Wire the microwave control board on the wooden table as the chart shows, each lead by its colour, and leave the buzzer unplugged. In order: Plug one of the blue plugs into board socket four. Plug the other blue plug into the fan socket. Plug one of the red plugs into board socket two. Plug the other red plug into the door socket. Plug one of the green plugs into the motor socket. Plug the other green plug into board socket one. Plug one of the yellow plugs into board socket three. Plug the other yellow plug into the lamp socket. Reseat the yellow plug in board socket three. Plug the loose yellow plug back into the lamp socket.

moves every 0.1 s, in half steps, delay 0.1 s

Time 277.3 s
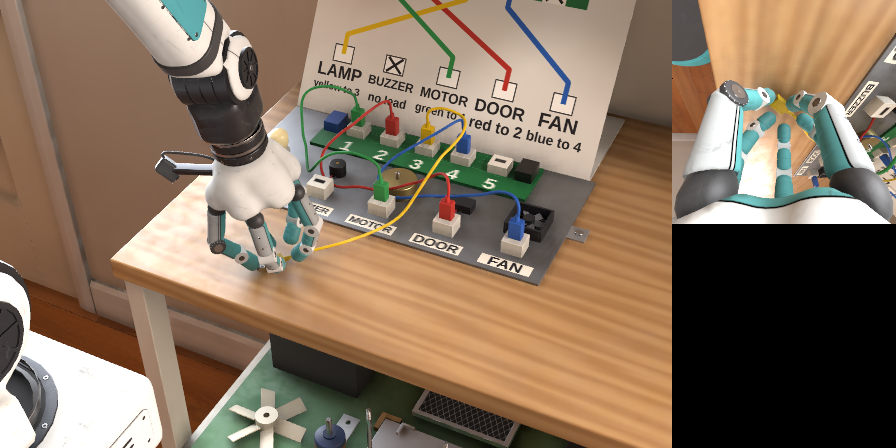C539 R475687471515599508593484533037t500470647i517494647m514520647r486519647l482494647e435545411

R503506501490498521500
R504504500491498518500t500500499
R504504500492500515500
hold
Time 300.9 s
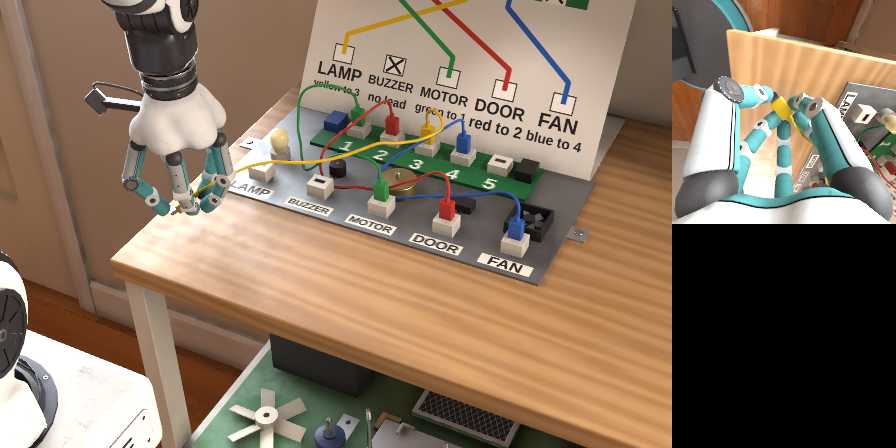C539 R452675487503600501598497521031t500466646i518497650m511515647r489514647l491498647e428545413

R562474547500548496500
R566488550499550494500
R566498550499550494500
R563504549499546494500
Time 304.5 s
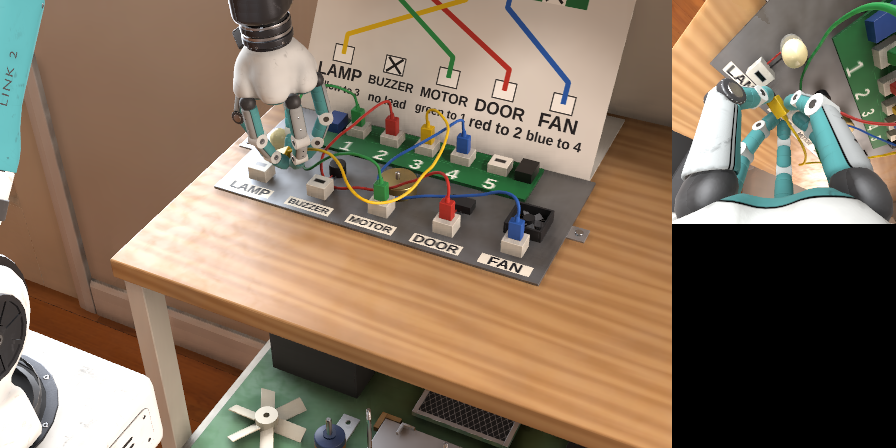C539 R478679509509599495587489452030t500467647i516492648m511515647r489514647l487498648e440559434

Rt500502499i494499497l514496493
Rt500503498i494499497l513498493
Rt500505497l510499494
hold
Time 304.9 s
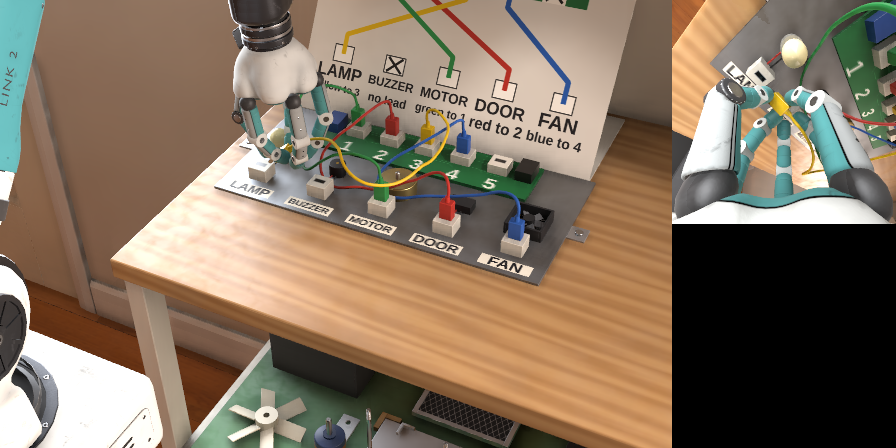C539 R478679509509599495587489452030t500467646i520488650m511515647r489514647l494495645e440559434

hold
hold
hold
hold
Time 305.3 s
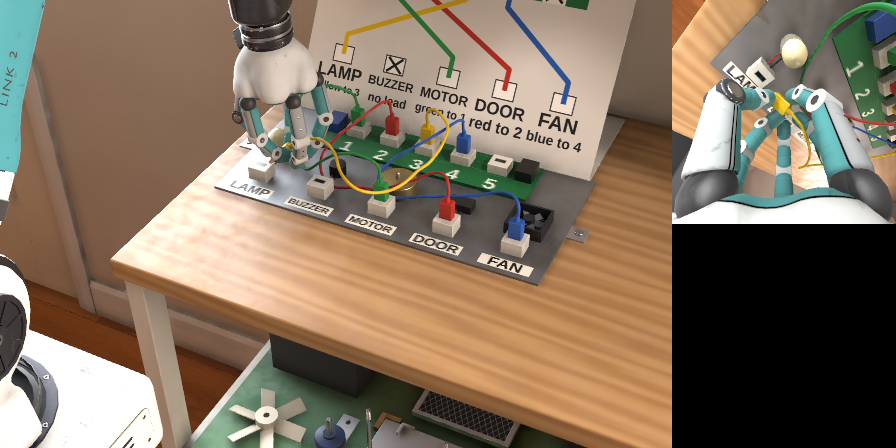C539 R478679509509599495587489452028t500470644i521487650m511515647r489514647l495496644e440559434

hold
hold
Rt500495503l493502503
Rt500494504l491504504
Rl490504504
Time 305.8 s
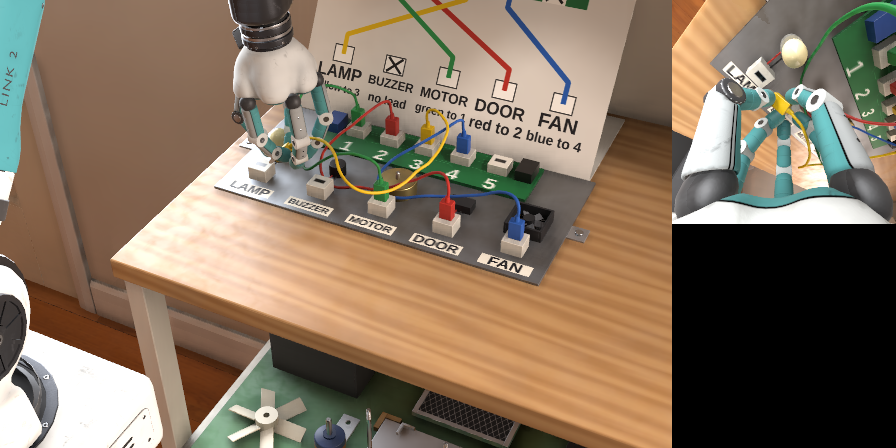C539 R478679509509599495587489452029t500470645i521487650m511515647r489514647l494496644e440559434

Ri495499498l494503503
Rt500501499i497498498l500500501
Rt500503499i497498498l506497499
Rl510496497
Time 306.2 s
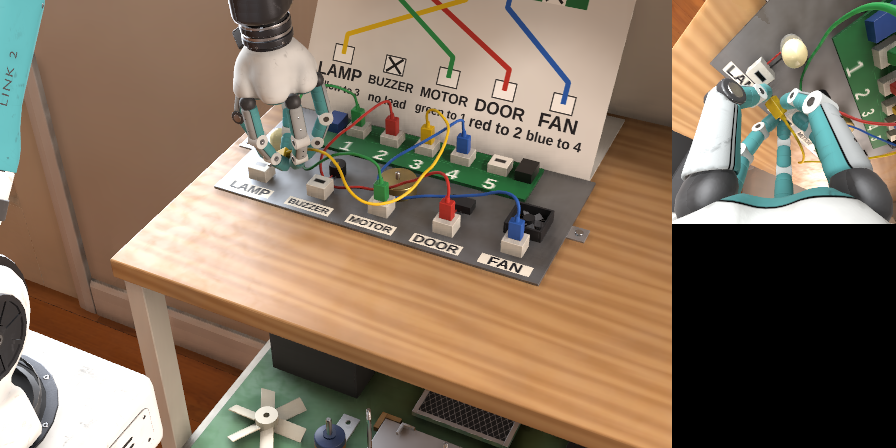C539 R478679509509599495587489452032t500465648i513487647m511515647r489514647l484500649e440559434

R501496497t500503499l511496496
R497478495503496501500t500504498i496499498l511496496
R490456489504490500500t500505497i495499497l509496496
R474454475502480504500t500504497
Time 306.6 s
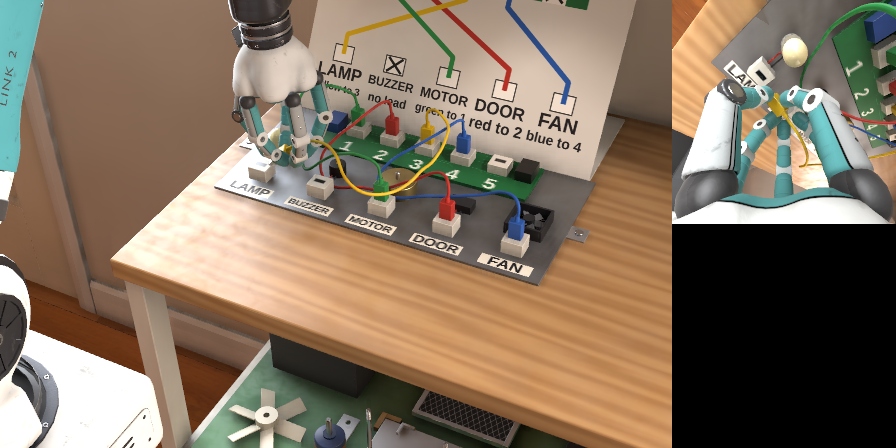C539 R478677508509599496588490453030t500467647i515484647m511515647r489514647l490497648e440558433

R456466462496470509500i494500496l505496497
R448480455495464512500t500500499i494500496l502496498
R444490452496460513500
R443498450495458512500
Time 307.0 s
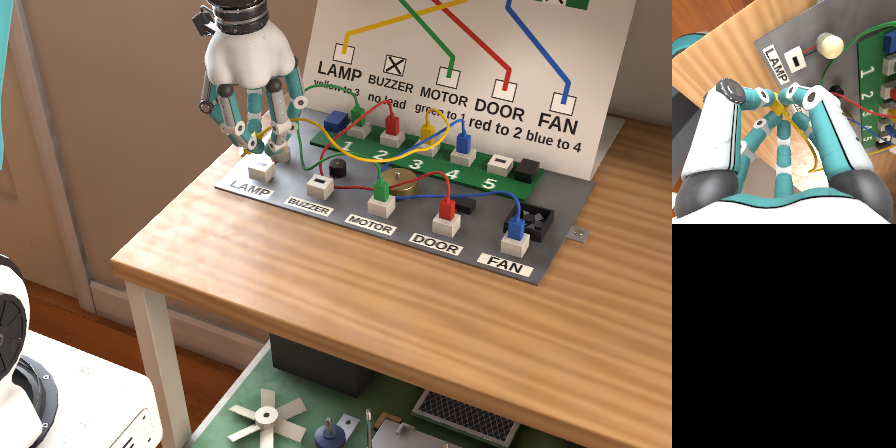C539 R469670501505600496596494473028t500470644i515481646m511515647r489514647l491496647e435551424

R443502453495458512500
R445510454495458512500
R446520456495460512500
R456536462494464510500
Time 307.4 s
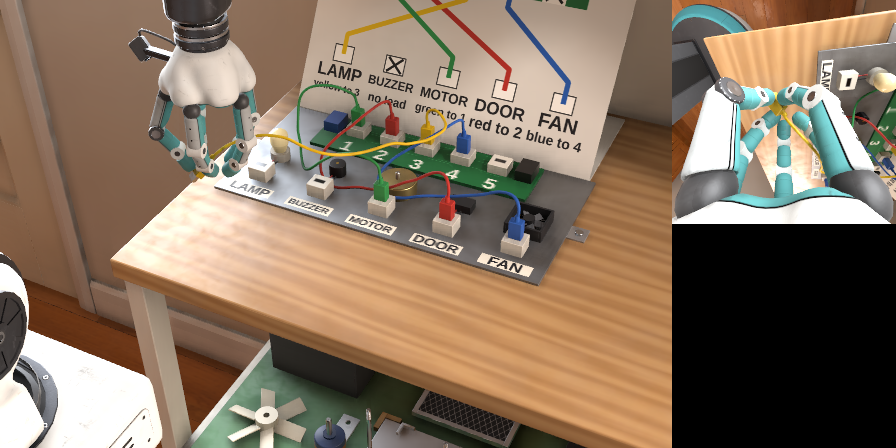C539 R455671490498600492600503509029t500469644i515481646m511515647r489514647l490495647e430547417

R468550472495468507500
R483554484496476506500
R494548492497484504500
R500528496
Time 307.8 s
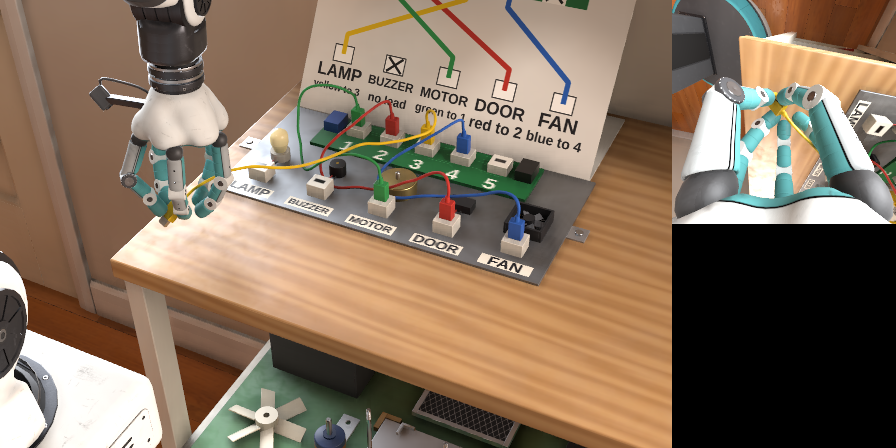C539 R449681485495599488595508529029t500469644i515481646m511515647r489514647l490495647e431549421

R501508497
hold
hold
R501506497
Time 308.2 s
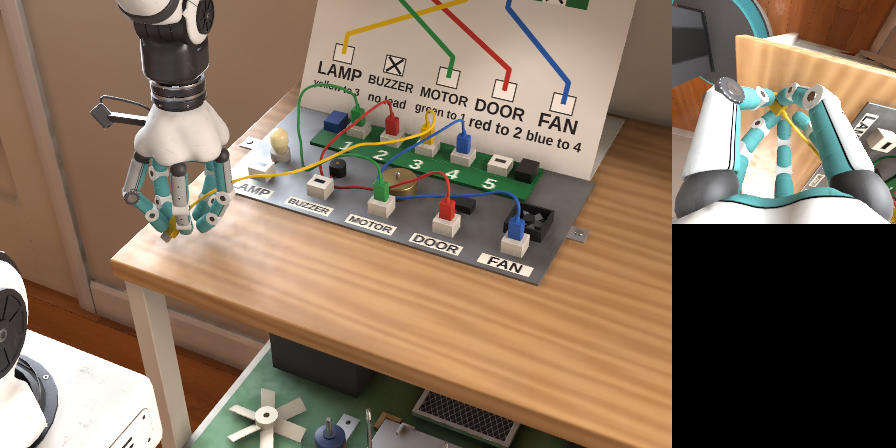C539 R448685485495599487594509532029t500469644i515481646m511515647r489514647l490495647e431550424

R501512497
R501512497
R502508499
hold
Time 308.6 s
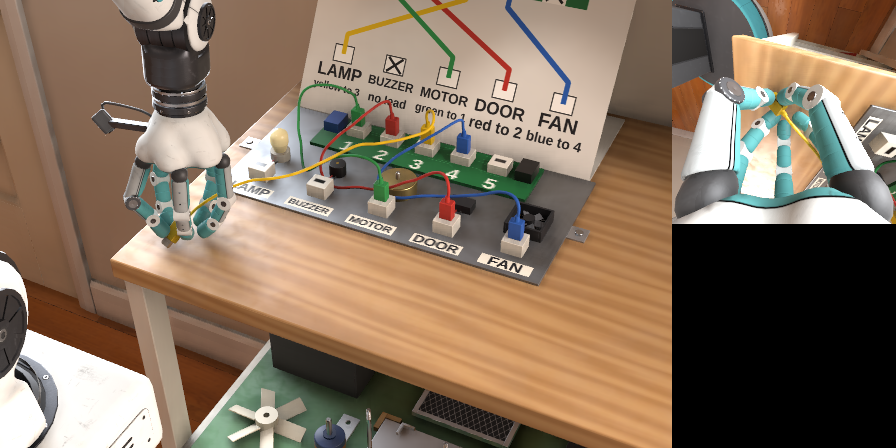C539 R448687485495599487594509532029t500469644i515481646m511515647r489514647l490495647e432551425

hold
hold
Rt500501500i504499500m502503500r498503500l496499500
Rt500501500
Rt500500499m502503500r498503500
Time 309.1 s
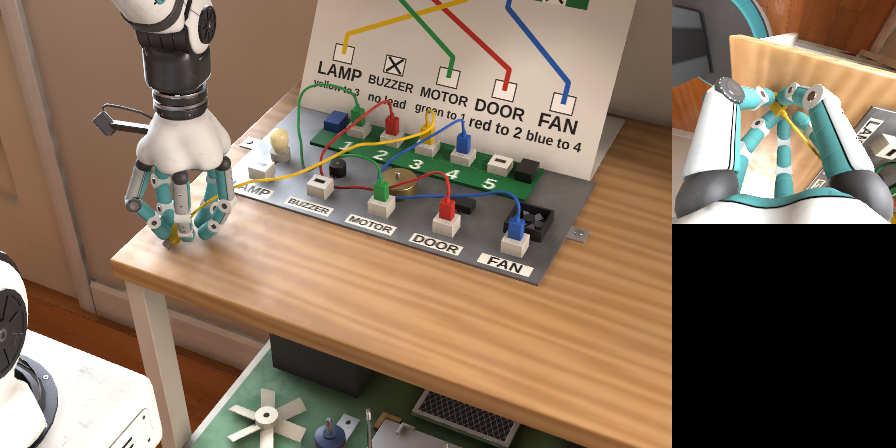C539 R449688485495599487594509532029t500469644i515481645m511515647r489515647l489495647e432551426

Rt500499500i505500500m502503500r498503500l496499500
Rt500496502i506505501m502503500r498503500l496500500
Rt500495502i505506501m502503500r498503500l496500500
Ri503506501m503504500r498503500l496500500
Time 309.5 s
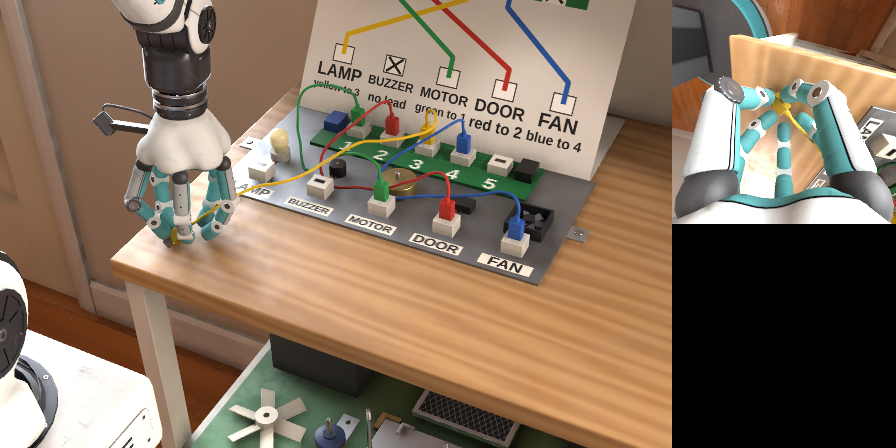C539 R449688485495599488594509532036t500469645i521481646m514519647r487518647l485493646e432551426

Rt500497501i502506501r498503500l495499501
Ri502506501r498503500
Ri501504500l498500500
Rl499500500
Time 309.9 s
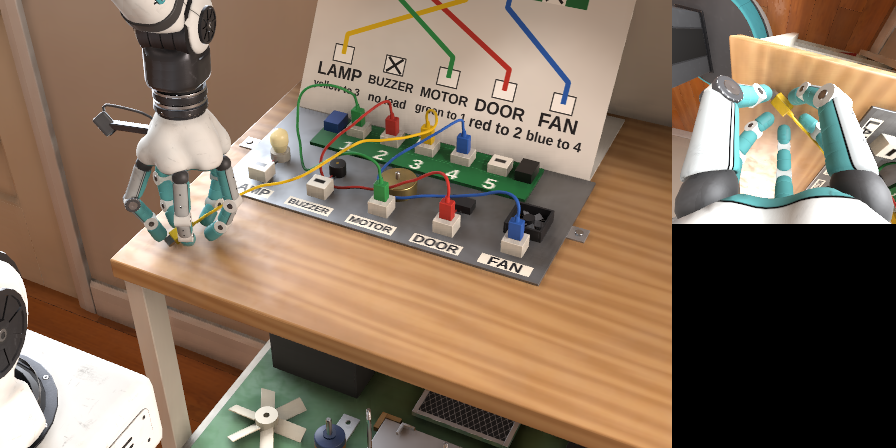C539 R449688485495599488594509532045t500464646i525490647m516523647r484522647l479493647e432551426

Ri500501500
hold
R499498498504490500500
R496498502512478496500
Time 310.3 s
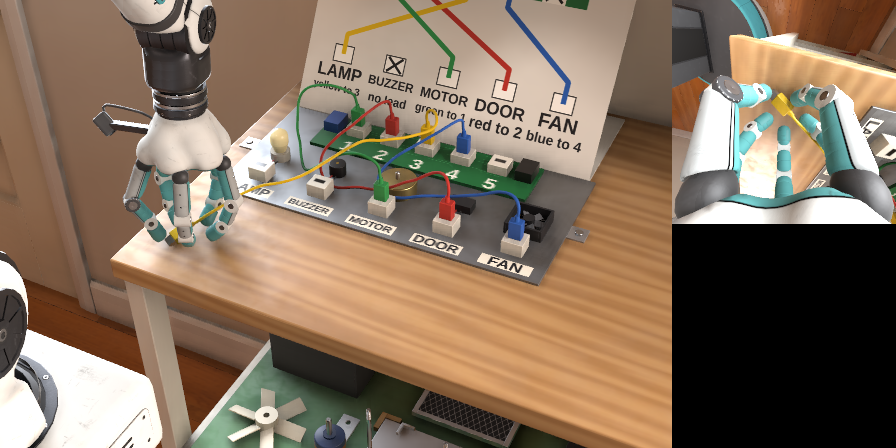C539 R449688485495599488594509532046t500464647i525491647m517523647r484523647l479493647e432551426

R493496504515470495500
R494496505518468495500
R496492502514476497500
R499482498
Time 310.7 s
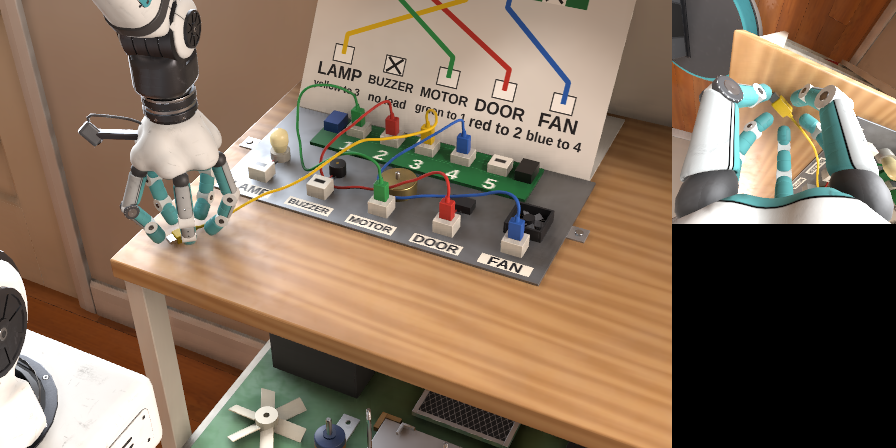C539 R448687486499600497586502551046t500464647i525492647m517523647r484523647l479493647e430549422

R500470500502498499500
R502460499
R501468497
R501484497
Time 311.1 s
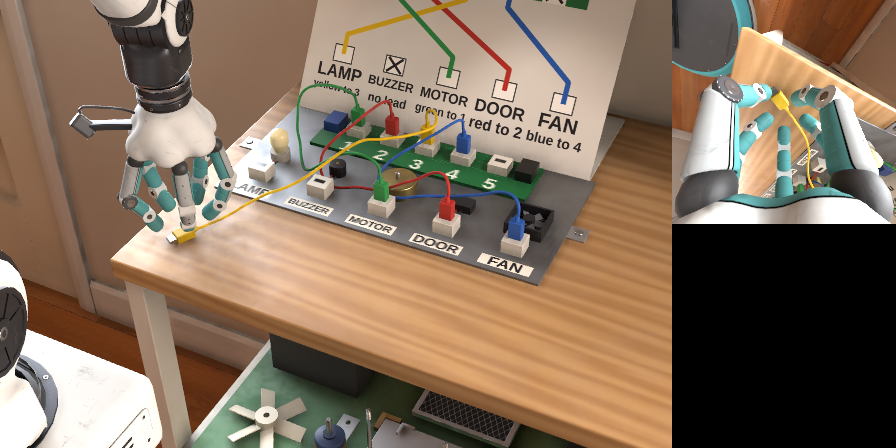C539 R447682487500600500584499555046t500464647i525492647m517523647r484523647l479493647e428547417

hold
hold
Rt500502500i498501500m499499500r501499500l502501500
Rt500504500i496501500m498497500r502497500l504501500
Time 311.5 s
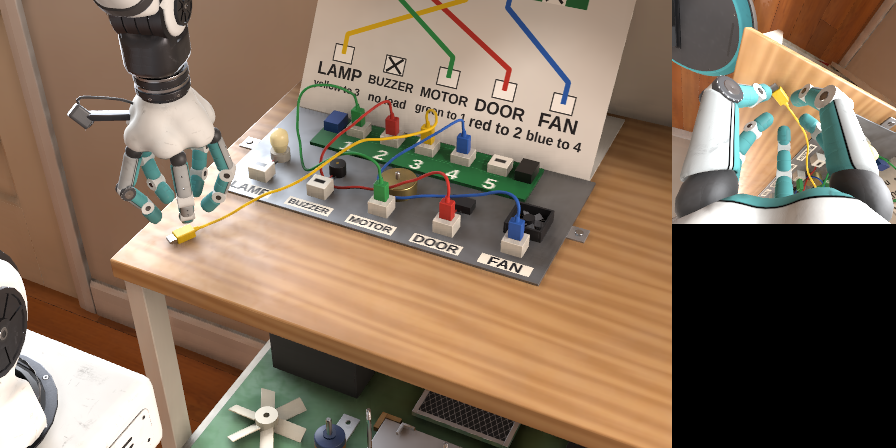C539 R447680487500600500584500555046t500464647i525492647m517523647r484523647l479493647e428546416

hold
Rt500502500i496501500l504501500
Ri496502500l503501500
Ri496502500
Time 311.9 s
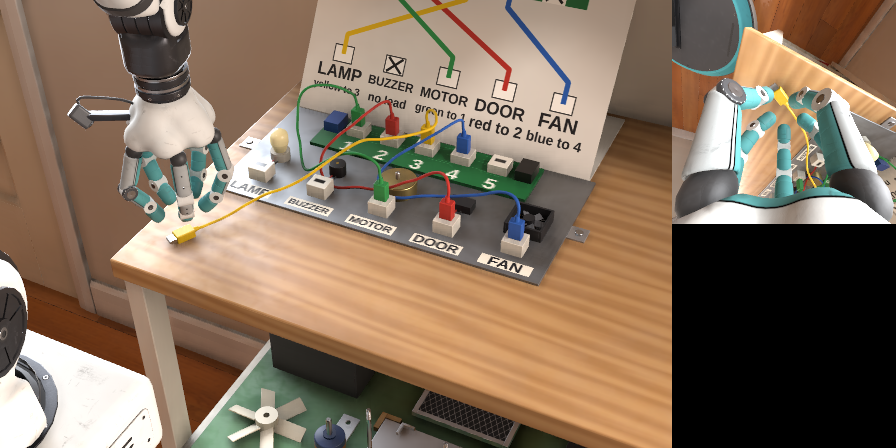C539 R447680487500600500584500555039t500467647i521493647m515520647r485520647l483494647e428546416

Ri496502500
Ri496501500
Ri497501499
hold
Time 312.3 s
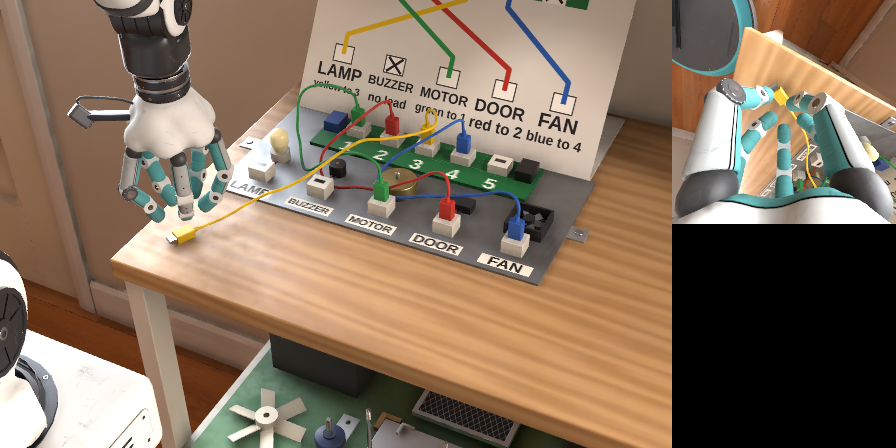C539 R447680487500600500584500555039t500467647i517495647m515520647r486520647l485495647e428546416

hold
R505504497500504500500
R511512499500508500500
R509522500500506500500
R504528498
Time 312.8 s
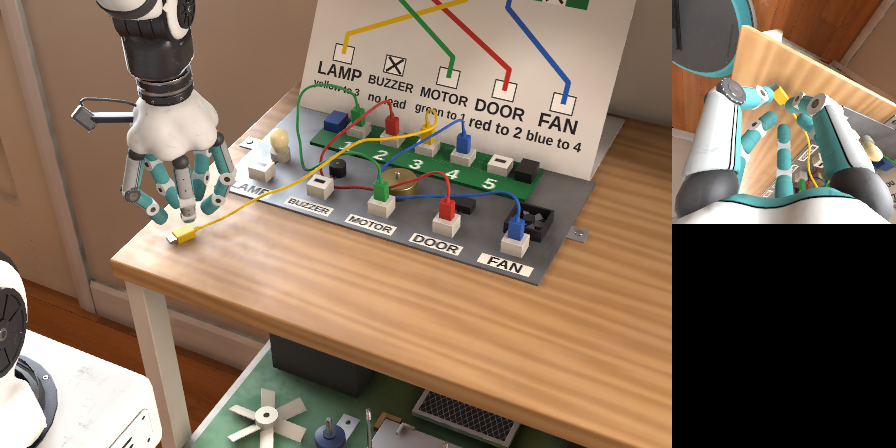C539 R448681487500600500585500552039t500467647i515495646m515520647r486520647l485495647e429547417

R501526497
R500520496
R500514496
R499510498
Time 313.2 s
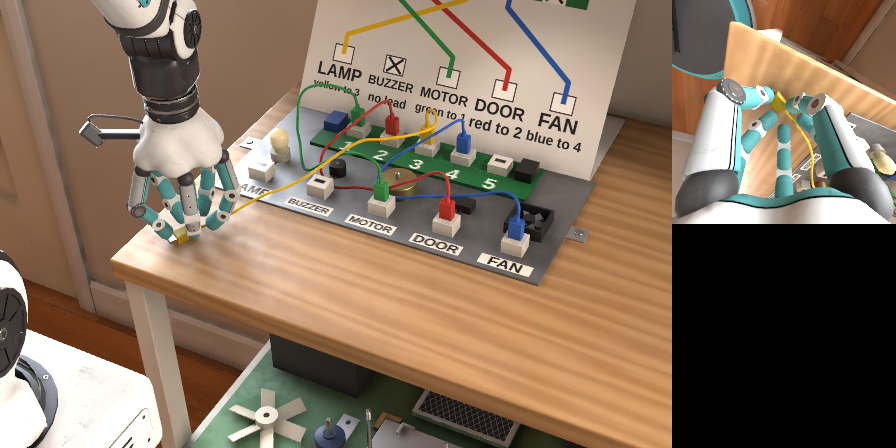C539 R449687487500600500586500551039t500467647i515495646m515520647r486520647l485495647e430549421

R499508498
R499506498
R501504497t500501500l500501499
Rt500502500
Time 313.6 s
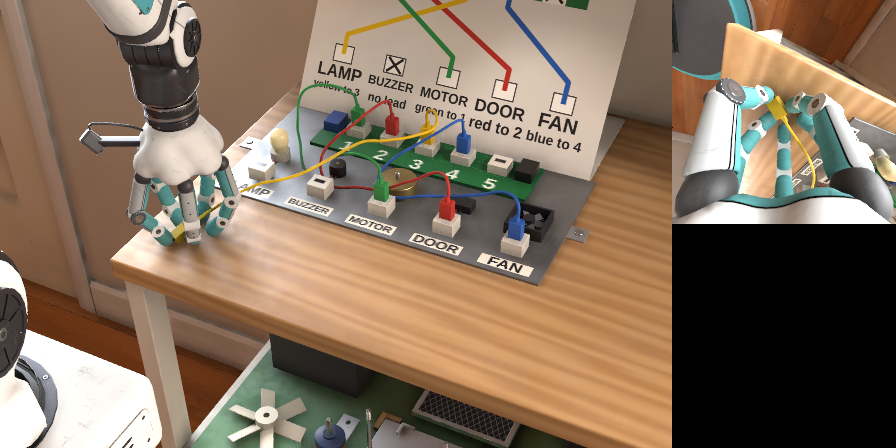C539 R448689487500600500586500551039t500467646i515495646m515520647r486520647l484495647e430549423

hold
Rt500502500
Ri496501500m497497500r503496500l504501500
hold
Rm497497500
Ri496500500m498496500r503497500l504500500
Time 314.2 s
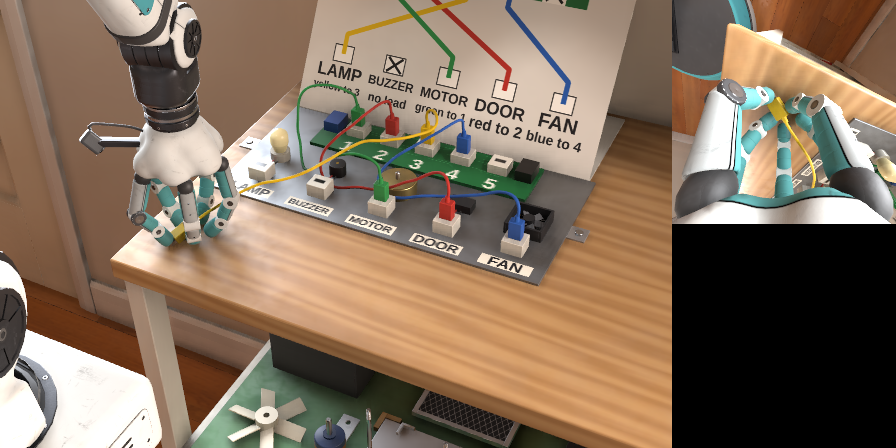C539 R448689487500600500586500552035t500468646i515496647m513518647r487518647l485496647e430550423

Rr502497500l505499500
Rt500501499i495500500r501499500
hold
Rl505499499
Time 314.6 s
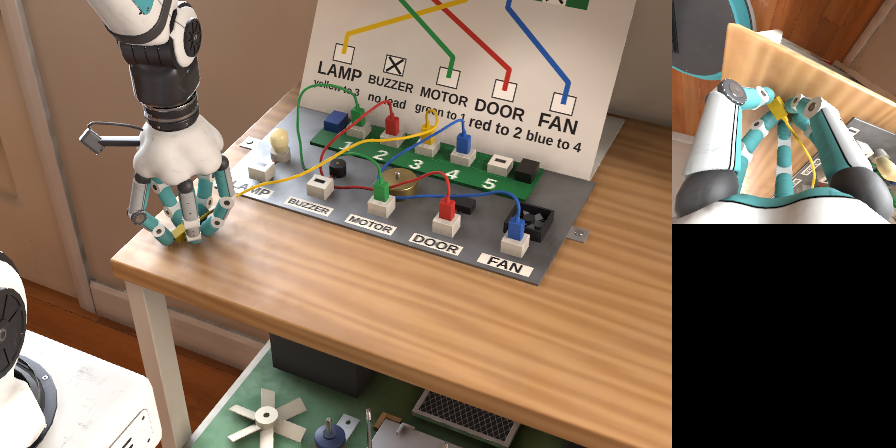C539 R448689487500600500586500552030t500468647i514496648m511515647r490515647l486496648e430549423

Rt500501499i496500499
hold
hold
R501504497t500500501
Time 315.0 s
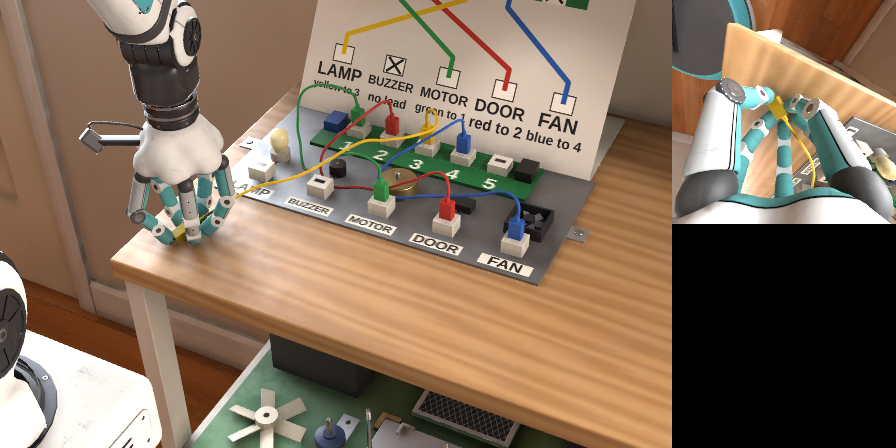C539 R448689487500600500586500552030t500468646i514495649m511514647r490515647l486495649e430549422

Rt500500502
R501500497
R501498497t500501501
R501492497
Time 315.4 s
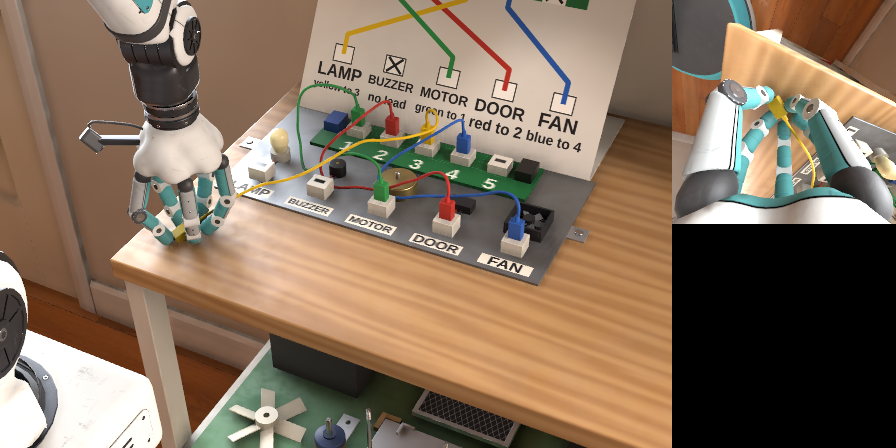C539 R449689487500600500586500551030t500468647i514495649m511514647r490515647l486495650e430549422

R501486497t500502498l505500498
R501488497t500500498
Rt500500497
hold
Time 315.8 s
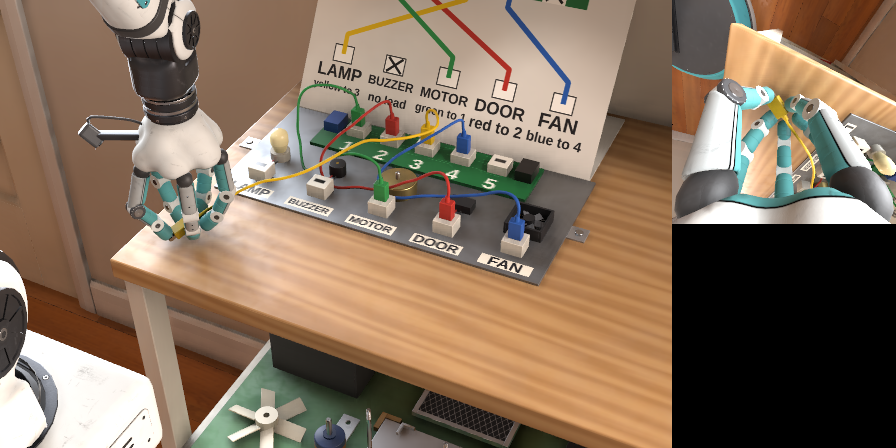C539 R448687487500600500586500551030t500468646i514495650m511514647r490515647l486495650e430549421

R501498497
Rt500500501i496500499l504500499
R501490497500504500500
R504468498502512499500
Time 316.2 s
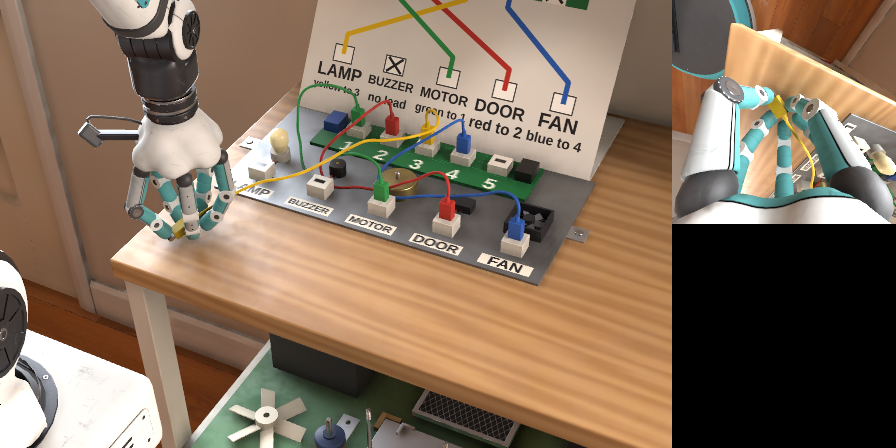C539 R449686487500600500586500550030t500467646i515495650m511514647r490515647l486495650e430548421

R508448503502518499500
R514444506501526497500
R522452513501532497500
R530464519501534497500
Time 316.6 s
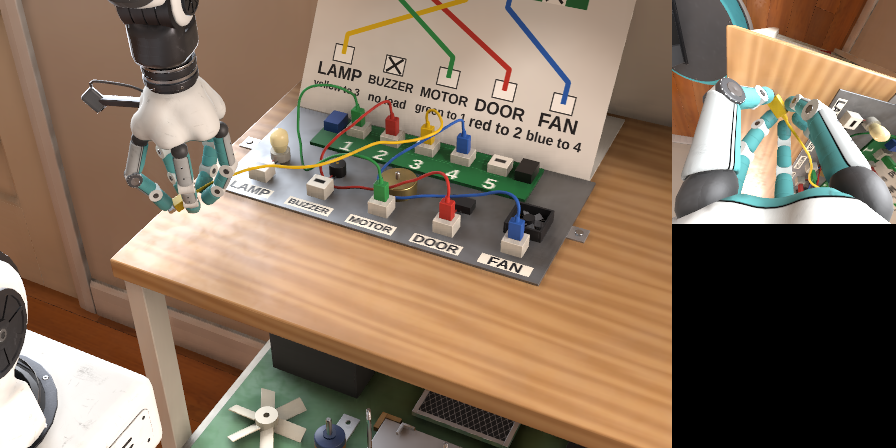C539 R451676488502600501593498536030t500467646i514495650m511514647r490515647l486495650e428546415

R534472523501534497500
R537482524500532496500
R537488524500532496500
R537492524501534497500
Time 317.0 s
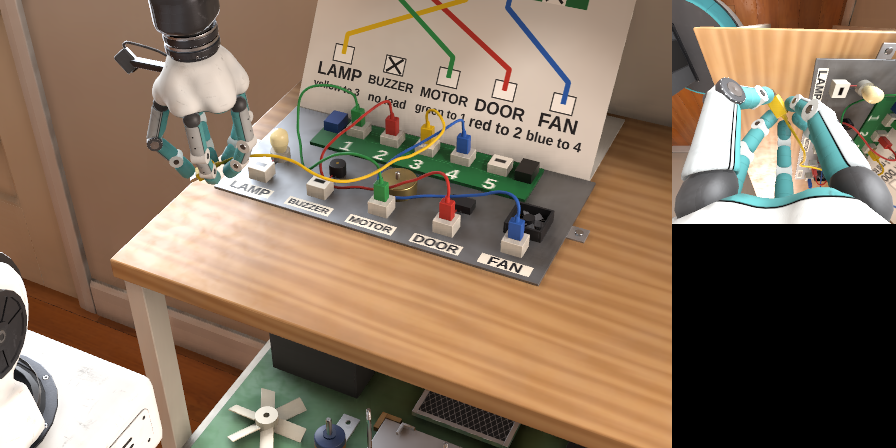C539 R459671495505600500600495508030t500467646i514495650m511514647r490515647l486495650e430547417

R537496524501534497500
R539498523500532496500
R539498525500532496500
R540502527500534496500
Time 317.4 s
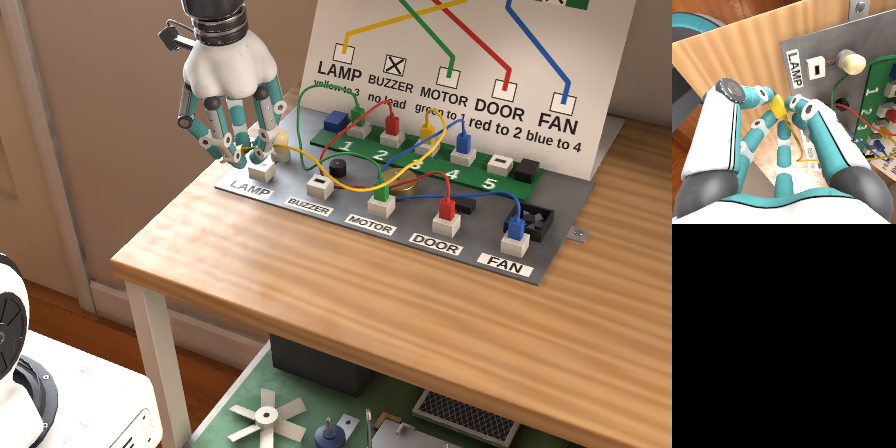C539 R468671501507600498598493482030t500467646i514495650m511514647r490515647l486495650e434550423

R540506527500534496500
R541512528500532496500
R538522526501530497500
R526532516501524497500
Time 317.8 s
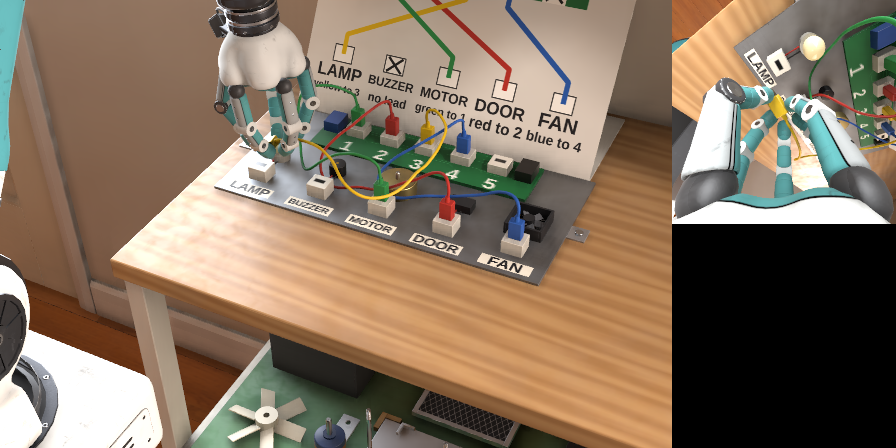C539 R476674507509600496590490458030t500467646i514495650m511514647r490515647l486495650e439556431

R512534505499516498500
R504518500
hold
hold
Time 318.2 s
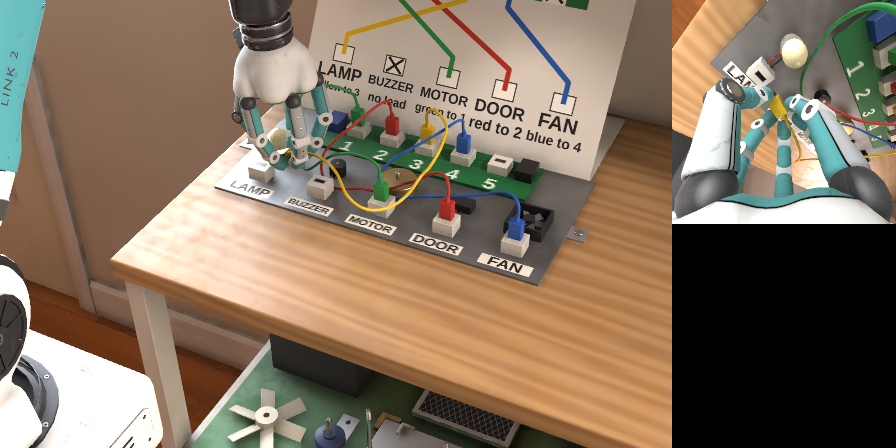C539 R478679509509599494587489452030t500467646i514495650m511514647r490515647l486495650e440559434

hold
Rt500482501m499499500r501498500
Rt500474504
Rt500474503
